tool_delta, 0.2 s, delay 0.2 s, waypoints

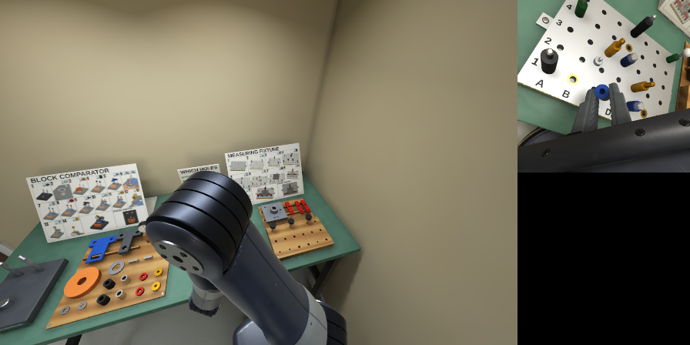R -141 667 301, -6 73 68, 50 -57 65, 17. Base. Camera 706, 0 61 79, 100 0 0

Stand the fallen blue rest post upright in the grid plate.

R505502504499495562483 B501500500
